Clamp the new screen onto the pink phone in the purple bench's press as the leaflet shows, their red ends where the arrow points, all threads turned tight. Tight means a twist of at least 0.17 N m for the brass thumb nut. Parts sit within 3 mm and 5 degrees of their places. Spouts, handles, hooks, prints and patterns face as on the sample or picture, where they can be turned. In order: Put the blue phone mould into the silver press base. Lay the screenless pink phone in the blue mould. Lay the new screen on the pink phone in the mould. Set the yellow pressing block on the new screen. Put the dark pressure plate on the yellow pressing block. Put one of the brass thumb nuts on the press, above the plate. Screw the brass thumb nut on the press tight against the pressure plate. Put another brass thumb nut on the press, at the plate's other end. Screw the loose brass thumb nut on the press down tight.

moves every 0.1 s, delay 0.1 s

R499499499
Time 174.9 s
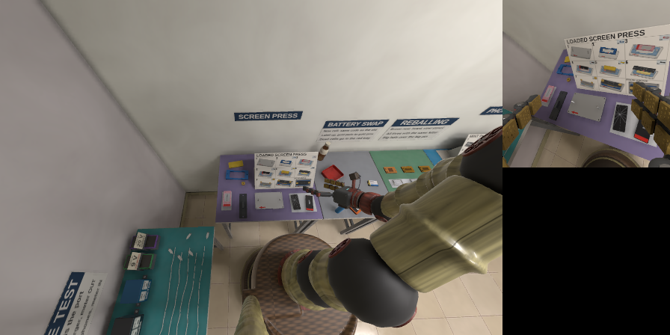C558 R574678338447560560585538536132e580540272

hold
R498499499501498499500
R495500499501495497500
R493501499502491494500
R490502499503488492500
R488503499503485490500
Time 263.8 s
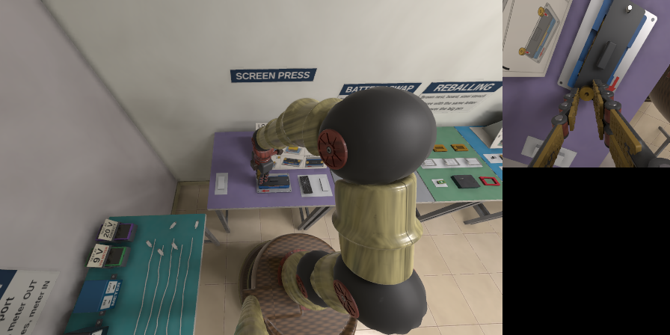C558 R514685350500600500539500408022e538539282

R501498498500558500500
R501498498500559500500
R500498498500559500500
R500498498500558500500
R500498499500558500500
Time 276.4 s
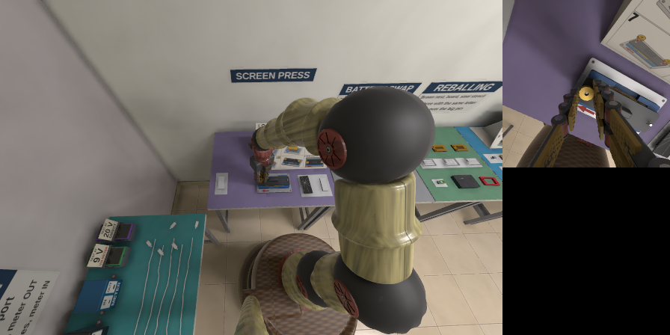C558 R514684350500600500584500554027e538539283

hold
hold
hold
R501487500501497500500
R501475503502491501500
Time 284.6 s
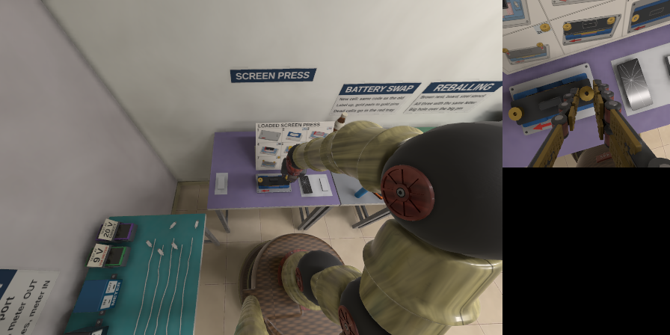C558 R547681350506596527597500477022e548534264

hold
R501500500
R502502500
R502503500
R501502500
R501501499
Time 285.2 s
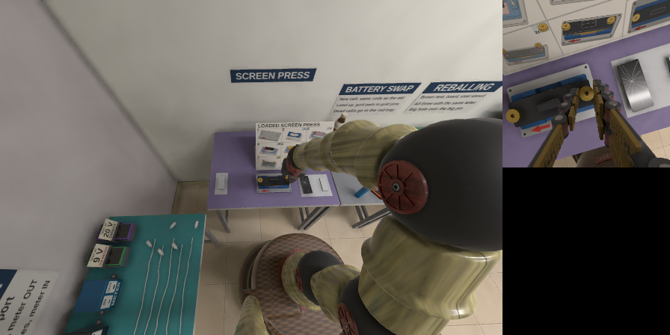C558 R547682350506596527597500477022e548535266

R501501499
R501501499
R500501499
R500502499
R500503499
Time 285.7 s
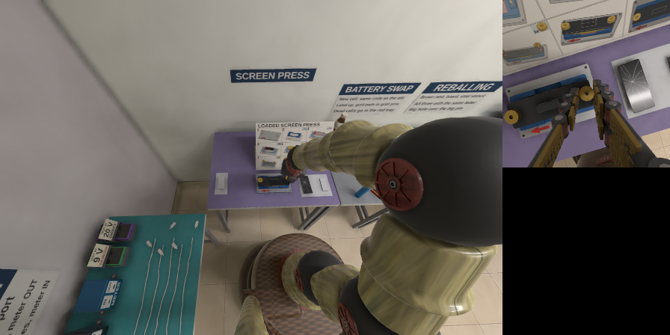C558 R547683351506596528597500477022e548535267

hold
hold
hold
R501500498
R501498498
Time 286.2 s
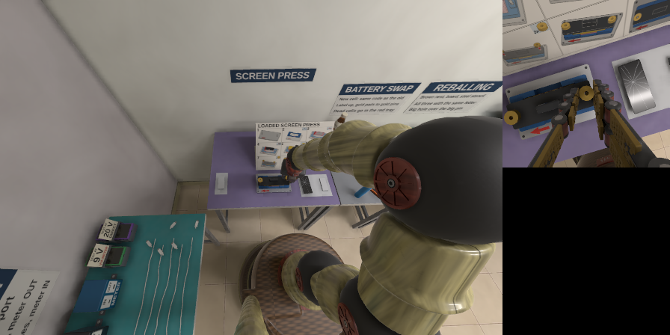C558 R547683351506596528597500477022e548535267

hold
R501498498
hold
R501499499
R501500499
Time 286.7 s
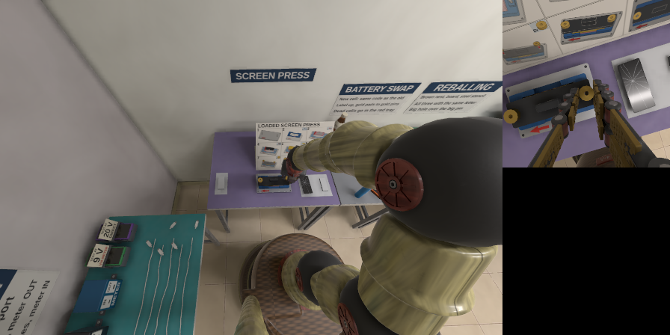C558 R547683350506596528597500477022e548535266

R500501499
R500501499
R501501499
R501501499
hold
hold
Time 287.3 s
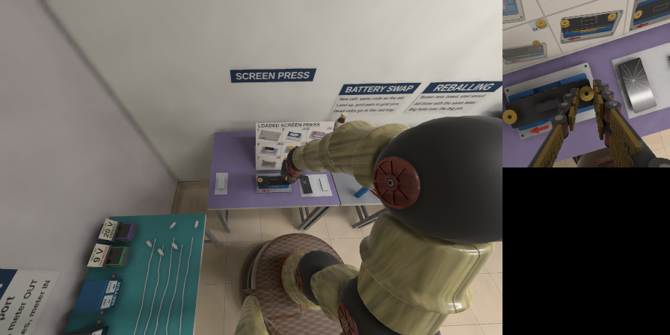C558 R547684350506596528597500477022e548535267

R501501499500500500511
hold
hold
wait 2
R501499500
hold
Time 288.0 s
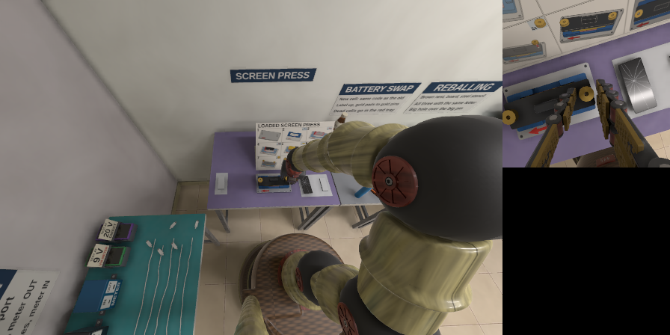C558 R547685350506596528597500477033e548535268

hold
R501499500497500501500
R501499501493499502500
R501499502489499502500
R501499502487499503500
R500499501486499503485
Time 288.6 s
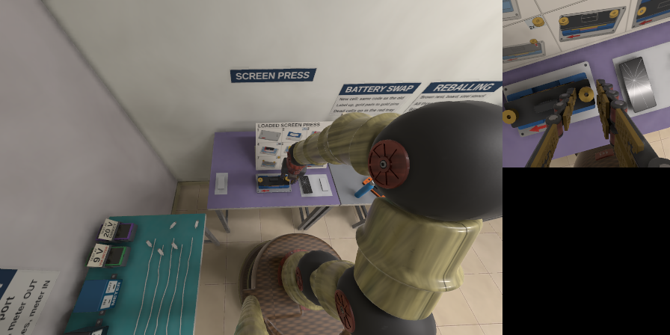C558 R547685351504598519598500478033e548535273

R500499501487499503500
R500499501490511503500
R501499500495534502500
R501499499499551500500
R501498499501558500500
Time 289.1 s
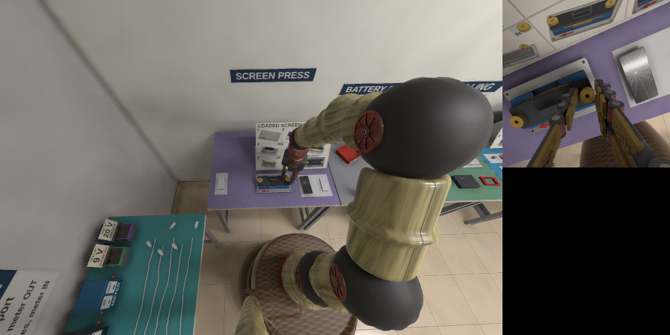C558 R547685351500600499587500451022e549537283

R500498500501558500500
R500498500500558500500
R500498500500558500500
R500497499500558500500
R500497499500558500500
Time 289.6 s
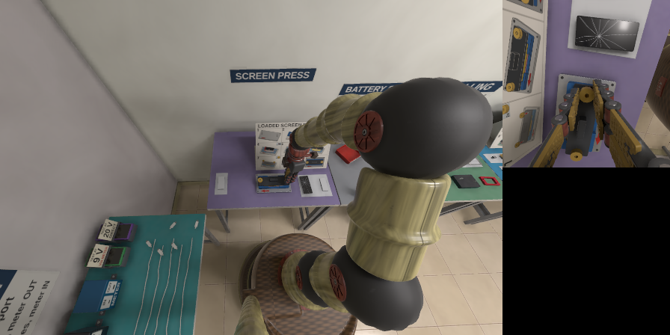C558 R547685351500600500512500401022e549537283

R500497499500558500500
R500497500500558500500
R499497500500558500500
R499497500500558500500
R499497500500558500500
